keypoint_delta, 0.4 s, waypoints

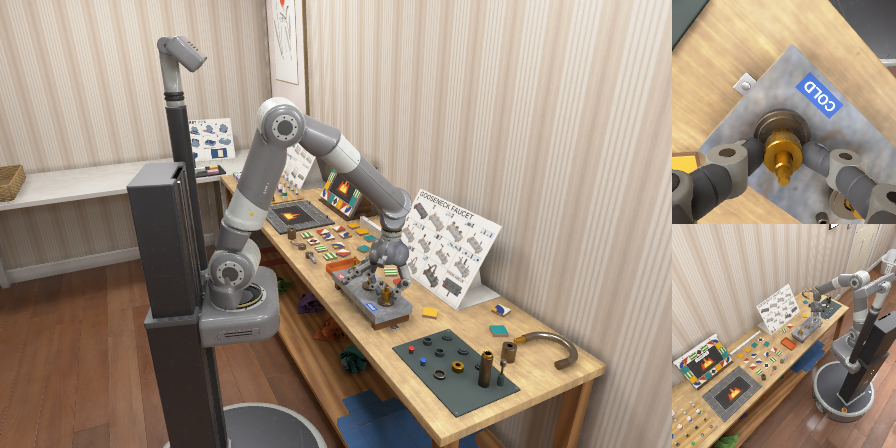R 143 718 1195, -4 100 2, -91 -5 41, 26, tips 0 -27 176, 30 124 157, 0 23 179, -30 125 157. Base. Camera 822, -1 39 92, 100 1 0

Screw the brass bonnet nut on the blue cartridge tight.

R498500498477500501530502507t500532485i500489508m500456475r500490508 B500500500
